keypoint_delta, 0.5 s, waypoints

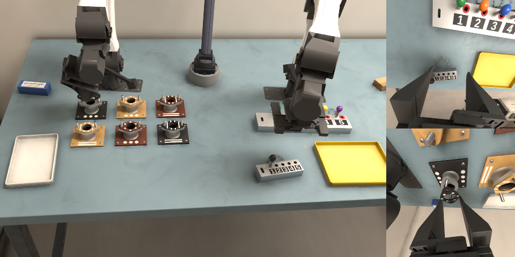R -262 722 894, -50 86 12, 11 20 -97, 38. L 294 681 756, 2 100 4, 100 -2 -4, 75. Camera 793, 4 68 73, 100 -6 0

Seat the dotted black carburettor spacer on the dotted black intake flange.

R500502494501498500499499521 L500500500500500500500500500
